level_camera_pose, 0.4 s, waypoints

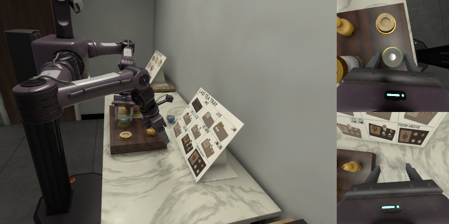R 5 442 705, 38 91 19, 44 0 -90, 73. L -204 495 938, 0 88 -47, -100 0 0, 67. Base. Camera 596, 3 43 90, 100 -7 0
R501611426538591519544500410073 L449624485500588453400500500067 B500500500

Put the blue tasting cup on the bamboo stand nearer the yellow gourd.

L453613493504588453400501492068
